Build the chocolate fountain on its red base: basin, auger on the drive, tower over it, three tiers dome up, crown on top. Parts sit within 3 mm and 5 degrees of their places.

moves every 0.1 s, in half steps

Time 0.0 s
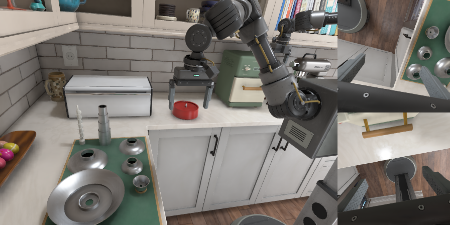C525 R655543525500600500597500525110e715471481 L522557392500600500403500475110e565481440

hold
Le511490494
Le527476484
Le539466473
Le543466470
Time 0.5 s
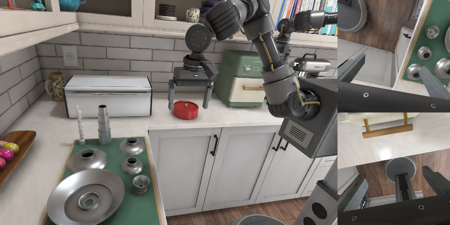C525 R655543525500600500597500525110e715471481 L521557392500600500403500475110e569477437

Le542468466
Le539472465
Le534478470
hold
hold
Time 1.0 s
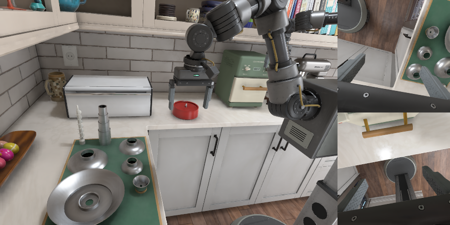C525 R655543525500600500597500525110e715472481 L521557392500600500403500475110e578471430

hold
L493506495498504498480
L485512489496508499500e470516511
L471524478491512498500e449530517
L454534469487518499500e436540516
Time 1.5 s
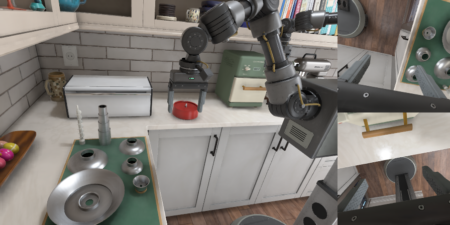C525 R656543525500600500597500525110e715471481 L518560389501600496402500481090e572474432

L439548462483524498500
L431554456481528498500
L426558451479530498500
L423558447478532501500
L423558447478532503500
